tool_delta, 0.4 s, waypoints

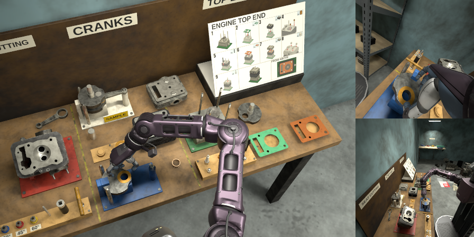R -136 1085 509, 5 98 -20, -94 -2 -35, 39, tips 14 5 97, 14 77 100, 5 38 75, -8 34 55, -18 33 49. Base. Camera 1210, 3 83 56, 100 -4 0

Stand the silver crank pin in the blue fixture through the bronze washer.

R501500500500500500541t499486506i507512505m500550530r500500500l500500500 B500500500
